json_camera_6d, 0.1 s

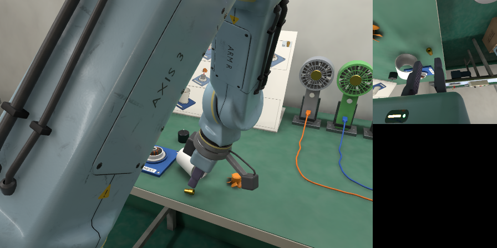R 17 112 588, -31 76 57, -43 42 -80, 26. Camera 421, 0 -89 -46
{"arm": {"position": [0.017, 0.112, 0.588], "rotation": [0.849, 0.491, -0.198, -0.430, 0.422, -0.798], "gripper": 0.026}}

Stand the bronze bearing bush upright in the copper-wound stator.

{"arm": {"position": [0.017, 0.120, 0.591], "rotation": [0.850, 0.488, -0.198, -0.429, 0.422, -0.799], "gripper": 0.026}}
